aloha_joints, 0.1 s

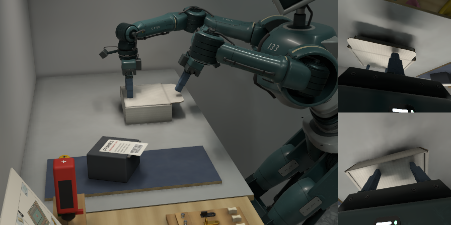R joints 103 15 -103 58 -74 89 35, 586 -110 873, 0 0 -100, 10 -99 0, 80. L joints 107 0 -95 102 78 -91 109, 412 -74 890, 48 6 -87, -13 99 0, 0. Torso joints 243. Base. Camera 495 1671 1505, -3 -93 -38, -100 3 -1
[1.871, 0.002, -1.654, 1.785, 1.370, -1.596, 1.903, 0.00, 1.797, 0.266, -1.799, 1.009, -1.299, 1.546, 0.613, 0.73, 0.243, 0.000, 0.000, 0.000]

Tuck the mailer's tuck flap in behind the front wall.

[1.847, -0.024, -1.685, 1.778, 1.324, -1.576, 1.933, 0.00, 1.783, 0.270, -1.802, 1.014, -1.301, 1.530, 0.612, 0.73, 0.242, 0.000, 0.000, 0.000]
